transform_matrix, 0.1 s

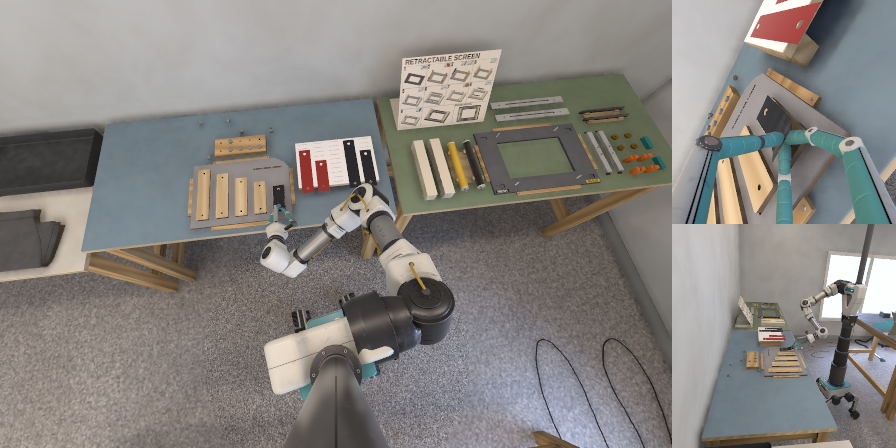R 574 54 37, 85 -16 -50, -49 9 -87, 0, tips 0 -6 198, 5 2 199, -2 2 199. Base. Camera 30 -21 1136, 34 -11 -93, -30 -95 0
matrix: -0.188 -0.492 0.850 0.574 -0.982 0.090 -0.165 0.054 0.005 -0.866 -0.500 0.037; gripper: 0.000; thumb: 0.000 -0.006 0.198; index: 0.005 0.002 0.199; middle: -0.002 0.002 0.199
base: 0.000 0.000 0.000

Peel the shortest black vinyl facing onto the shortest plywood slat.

matrix: -0.187 -0.493 0.850 0.574 -0.982 0.102 -0.157 0.054 -0.009 -0.864 -0.504 0.037; gripper: 0.028; thumb: 0.000 0.013 0.190; index: -0.019 -0.011 0.186; middle: 0.023 -0.013 0.185
